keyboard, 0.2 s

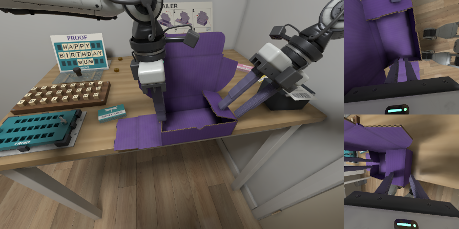R 172 267 301, -52 86 1, 85 51 7, 57. L -32 278 293, 8 100 1, 9 1 -100, 21. Base. Head 4 44. Camera 344, 0 69 72, 100 0 0

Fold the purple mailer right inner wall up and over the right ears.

R> a5 f6 s1 i6 e2 l7 x3 L> z2
